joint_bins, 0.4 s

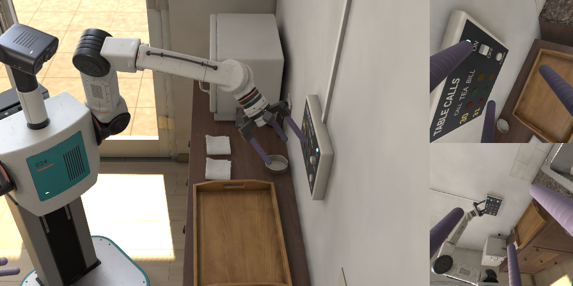R joints 149 99 59 113 133 57 -36, 546 -343 1279, 57 82 -7, 73 -54 -43, 116. L joints 164 -16 -36 96 59 -48 129, 681 421 1275, 67 18 -72, -12 -93 -35, 116. Torso joints 687. Camera 1249 -441 2164, -53 54 -66, 71 71 1

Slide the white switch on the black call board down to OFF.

128 128 128 128 128 128 128 255 115 136 126 110 126 127 133 131 128
